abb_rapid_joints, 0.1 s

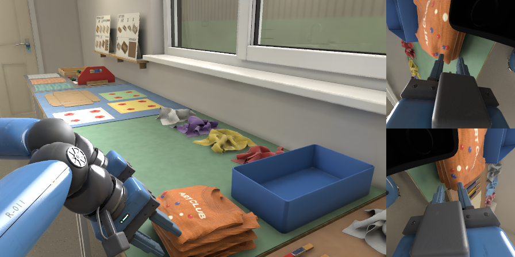R joints -52 -23 117 -36 -71 -28, 360 -61 859, 67 -5 -74, 74 -7 67, 34. L joints -44 -26 119 -28 -60 -45, 371 64 859, 67 -8 -74, -74 6 -67, 34. Torso joints 723. Base. Camera 162 -463 1209, 51 80 -32, 84 -54 0
T_ROB_R: MoveAbsJ [-51.8,-23.2,117.3,-36.0,-71.2,-28.5], vmax, fine, tool0;
T_ROB_R: g_MoveTo 34.2;
T_ROB_L: MoveAbsJ [-43.5,-25.6,118.8,-27.8,-60.4,-44.6], vmax, fine, tool0;
T_ROB_L: g_MoveTo 33.7;
Set_torso [723.0];
Set_base [0.0,0.0,0.0];

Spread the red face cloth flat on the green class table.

T_ROB_R: MoveAbsJ [-53.3,-23.8,118.8,-35.0,-73.4,-28.1], vmax, fine, tool0;
T_ROB_L: MoveAbsJ [-45.0,-26.7,120.6,-27.4,-62.4,-43.8], vmax, fine, tool0;
Set_base [0.0,0.1,0.0];
